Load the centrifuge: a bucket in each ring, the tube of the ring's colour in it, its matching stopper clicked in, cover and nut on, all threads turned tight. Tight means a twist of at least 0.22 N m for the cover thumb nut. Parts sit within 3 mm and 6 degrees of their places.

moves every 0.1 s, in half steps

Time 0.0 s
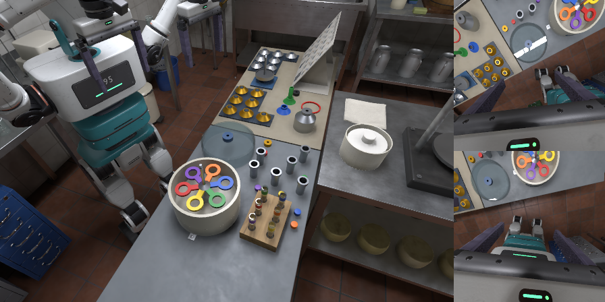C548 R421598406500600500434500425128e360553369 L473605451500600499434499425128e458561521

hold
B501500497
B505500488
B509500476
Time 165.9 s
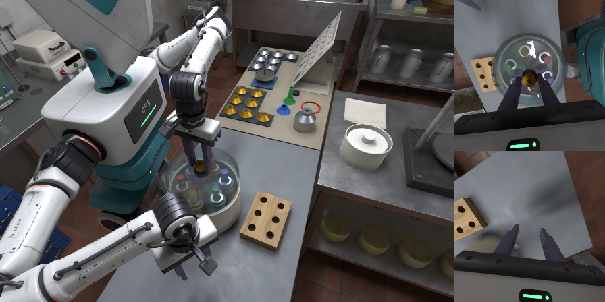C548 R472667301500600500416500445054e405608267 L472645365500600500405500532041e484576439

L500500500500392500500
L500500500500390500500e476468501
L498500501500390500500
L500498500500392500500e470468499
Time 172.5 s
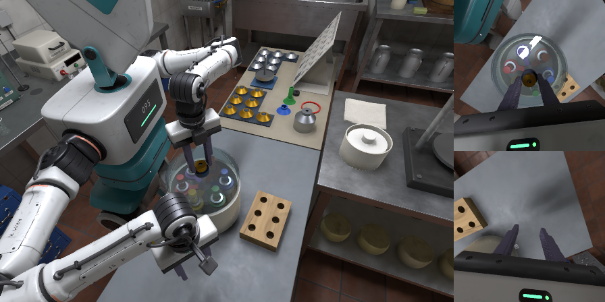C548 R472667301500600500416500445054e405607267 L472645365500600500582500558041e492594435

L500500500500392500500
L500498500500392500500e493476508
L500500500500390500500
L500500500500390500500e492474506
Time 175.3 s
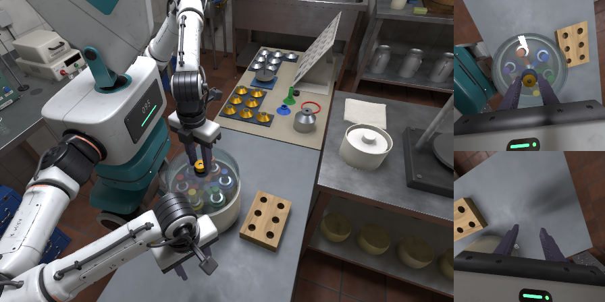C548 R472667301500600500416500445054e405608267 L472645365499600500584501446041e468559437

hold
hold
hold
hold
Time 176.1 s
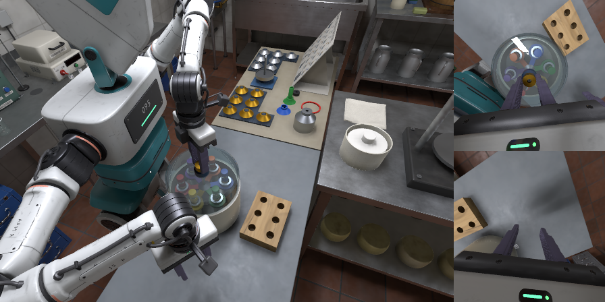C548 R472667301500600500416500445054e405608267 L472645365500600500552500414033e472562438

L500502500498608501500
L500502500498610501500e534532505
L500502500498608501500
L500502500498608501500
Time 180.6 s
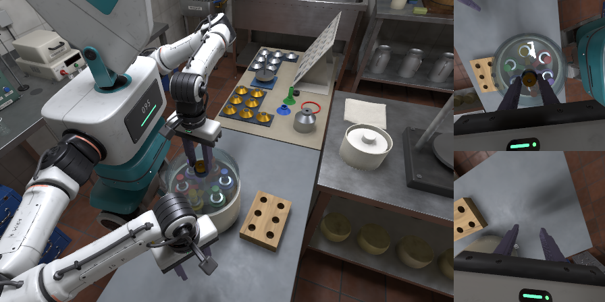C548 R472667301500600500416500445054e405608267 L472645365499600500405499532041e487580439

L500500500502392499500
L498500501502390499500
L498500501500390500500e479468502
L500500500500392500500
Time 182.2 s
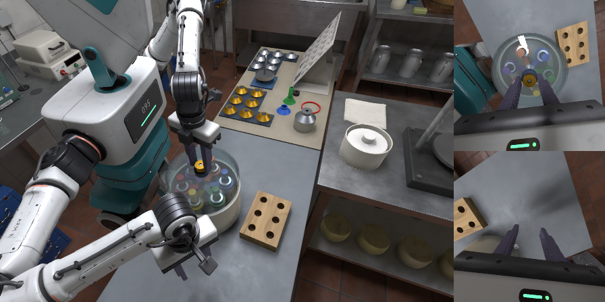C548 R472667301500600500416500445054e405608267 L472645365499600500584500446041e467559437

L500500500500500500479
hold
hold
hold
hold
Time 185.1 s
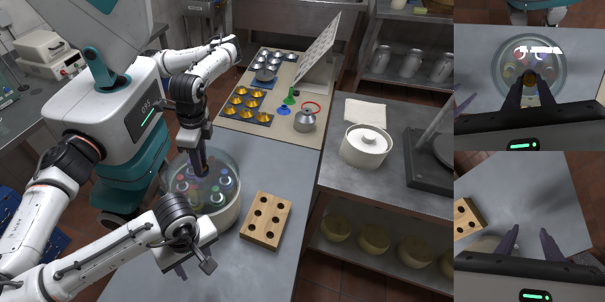C548 R472667301500600500416500445054e405607267 L472646365500600500529500596033e492593436

L500502500500608500500e500502500
L500502500500608500500e499494503
L500502500501610502500
L500502500501602502500e504514498
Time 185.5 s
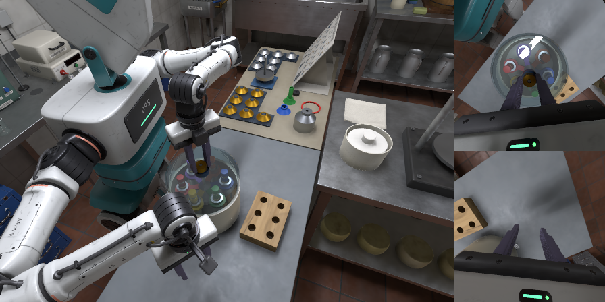C548 R472667301500600500416500445054e405607267 L472646365500600500590500543033e492594435

L500502500500562500500
L500500500498522501500
hold
hold
L500500500500498500510
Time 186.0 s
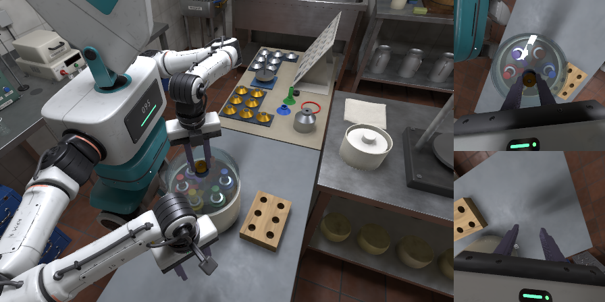C548 R472667301500600500416500445054e405607267 L472646365500600500597500526033e492595435

L500500500500498500508
hold
hold
L500500500500492500500
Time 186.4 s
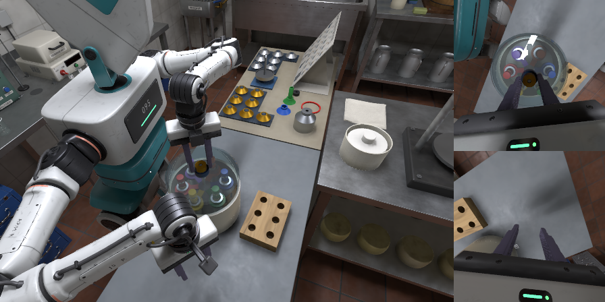C548 R472667301500600500416500445054e405607267 L472646365500600500596500527041e492595435

L500500500500454500500
L500500500500414500500
L500500500500396500500e495478507
L500500500500392500500
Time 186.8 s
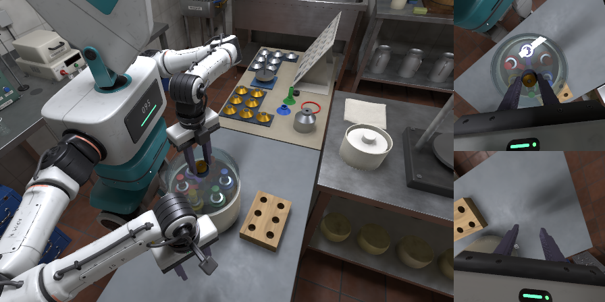C548 R472667301500600500416500445054e405608267 L472646365500600500575500566041e492592436

L500498500500390500500
L500500500500390500500e492476506
L500500500500392500500
L500500500500392500500e489472505
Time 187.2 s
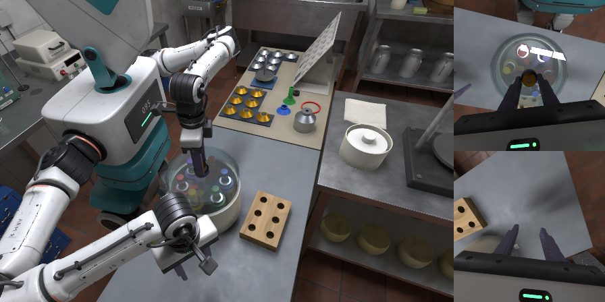C548 R472667301500600500416500445054e405608267 L472646365500600500491500600041e490587437

L500500500500392500500
L500500500500392500500
L500500500500390500500e486470503
L500500500501390502500
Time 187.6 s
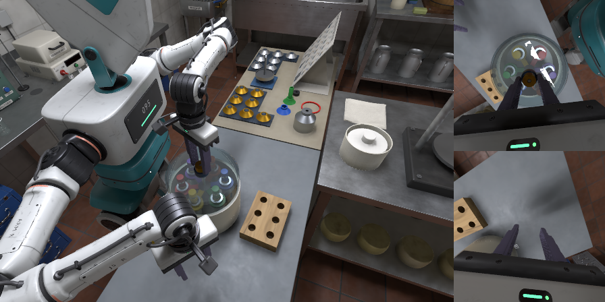C548 R472667301500600500416500445054e405608267 L472646365500600500420500560041e487581439

L500498500501392502500e483470502
L500500500502392499500
L500500500502392499500e480468501
L500500500500392500500
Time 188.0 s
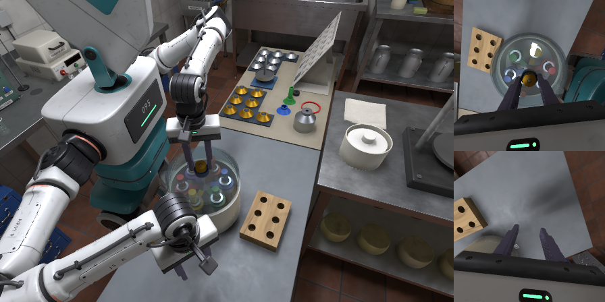C548 R472667301500600500416500445054e405607267 L472646365500600500400500491041e483574439

L500500500500392500500e477468503
L498500501500392500500
L500498500500392500500e470468499
L500500500500400500500
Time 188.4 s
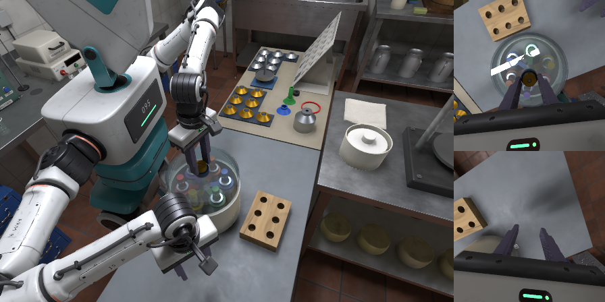C548 R472667301500600500416500445054e405608267 L472646365500600500449500414041e478567439

L500500500500438500500
L500500500500478500500
hold
L500500500500502500479
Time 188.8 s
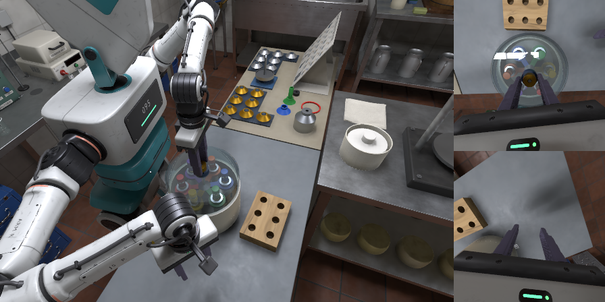C548 R472667301500600500416500445054e405608267 L472646365500600500475500403041e475565439

hold
hold
hold
hold
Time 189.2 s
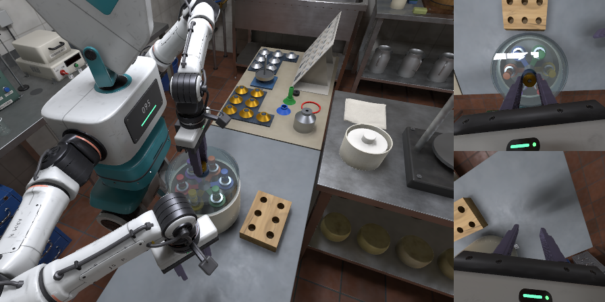C548 R472667301500600500416500445054e405608267 L472646364500600500474500403033e476565439

hold
L500500500500506500500
L500500500500542500500e511510499
L500502500500582500500
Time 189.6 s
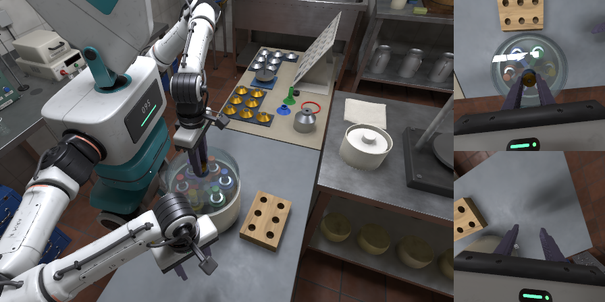C548 R472667301500600500416500445054e405607267 L472646364500600500461500408033e477566439

L500502500500600500500e526530503
L500502500500602500500
L500502500500602500500e525530501
L500502500500602500500
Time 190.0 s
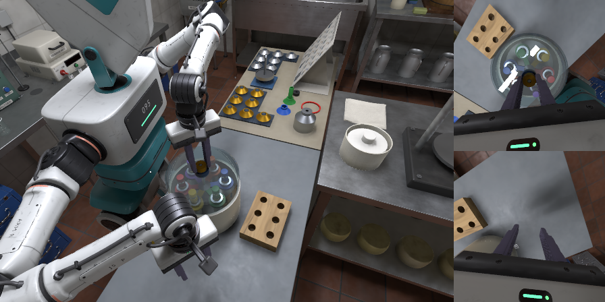C548 R472667301500600500416500445054e405607267 L472646364500600500408500462033e482573439

L500502500500602500500e520530499
L500502500500602500500
L500502500500602500500e517528498
L500502500501602502500
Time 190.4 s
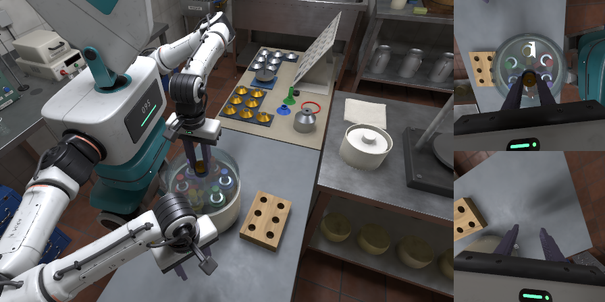C548 R472667301500600500416500445054e405607267 L472646364500600500408500538033e486579438

L500502500501602502500e514528497
L500502500499604503500
L500502500501604502500e511524499
L500502500500602500500
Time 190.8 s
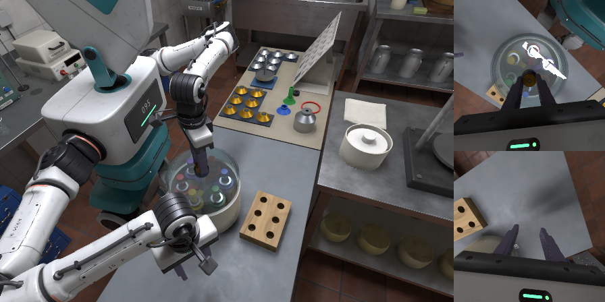C548 R472667301500600500416500445054e405607267 L472646364499600500463500593033e489585438

L500502500500602500500
L500502500500602500500e508524494
L500502500500602500500
L500502500500594500500e505518497
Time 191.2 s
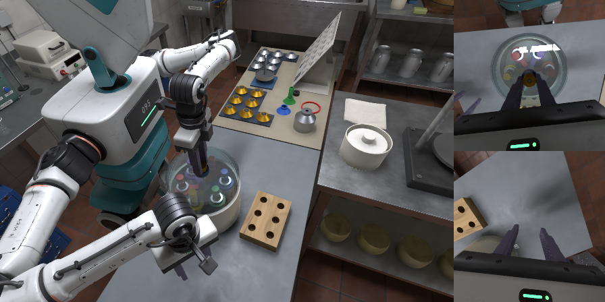C548 R472667301500600500416500445054e405608267 L472646365500600500530500595033e491591436

L500502500500558500500
L500502500500522500500
hold
hold
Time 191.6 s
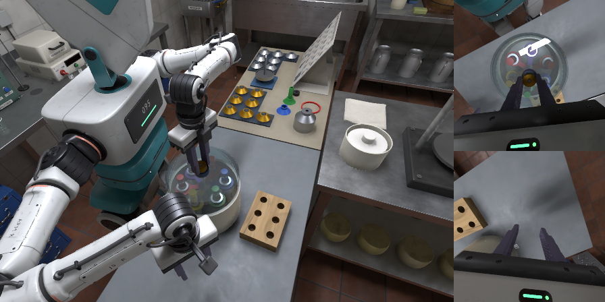C548 R472667301500600500416500445054e405608267 L472646365500600500560500580033e491592436

L500502500500504500510
L500502500500504500508
hold
hold
hold
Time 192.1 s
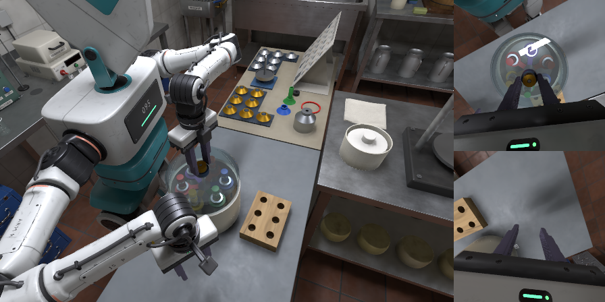C548 R472667301500600500416500445054e405608267 L472646365500600500562500579041e491592436

hold
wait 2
L500484500
L502466504
L508454521e496470522
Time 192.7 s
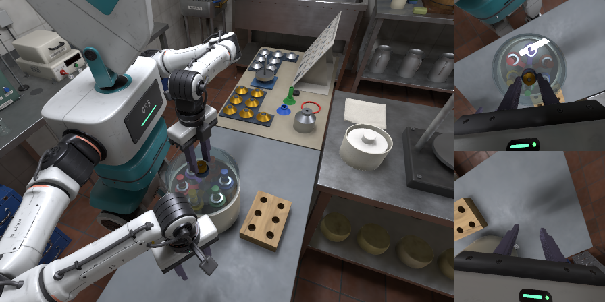C548 R472667301500600500416500445054e405608267 L472642365500600500562500579041e491591436

L516448541e496456545
L524452562e502464562
L528462573e502470575
L531470579501498502500e499472581
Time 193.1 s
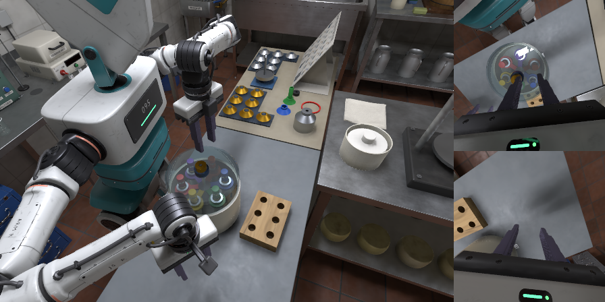C548 R472667301500600500416500445054e405607267 L477632377500600500562500579041e491582449

L531472579e499484579
L530476581e493486580
L530482581e488484582
L531486579e490496577
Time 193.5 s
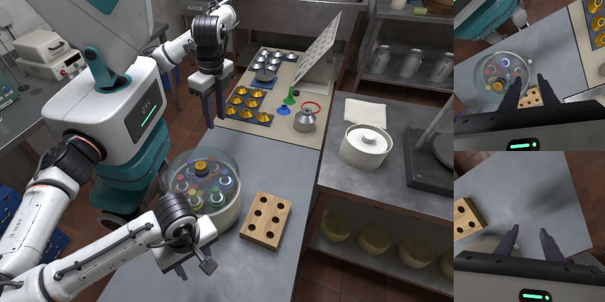C548 R472667301500600500416500445054e405608267 L484627395499600499561501579041e489579468

L529492575e487500572
L524498562e483496560
L517502547e487498545
L510506529e495504525
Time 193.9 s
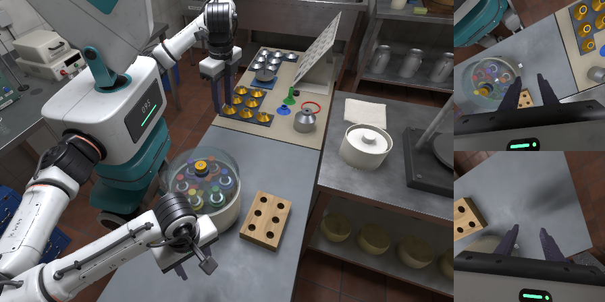C548 R472667301500600500416500445054e405607267 L489626409499600499561501579041e486579482

L506508512e498504510
hold
hold
L500500500
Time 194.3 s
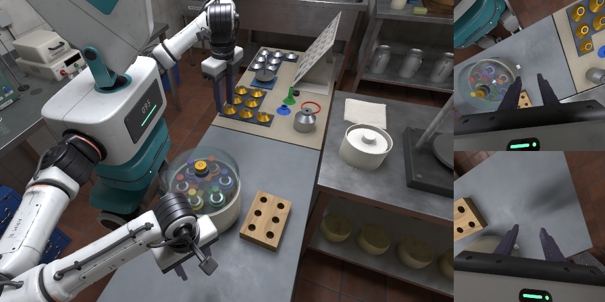C548 R472667301500600500416500445054e405608267 L490627411499600500561500579041e486579483

hold
hold
hold
hold
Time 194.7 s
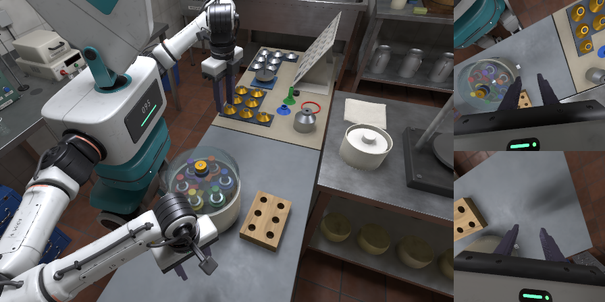C548 R472667301500600500416500445054e405608267 L490627411499600500561500579041e486579483

hold
hold
hold
hold
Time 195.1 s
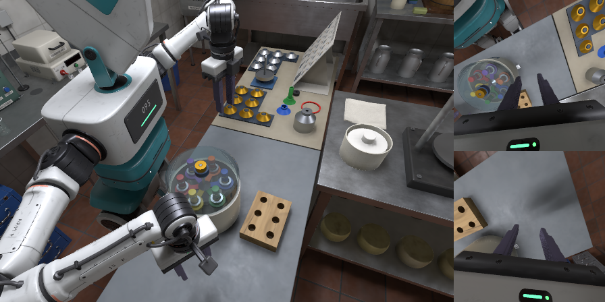C548 R472667301500600500416500445054e405608267 L490627411499600500561500579041e486579483

done
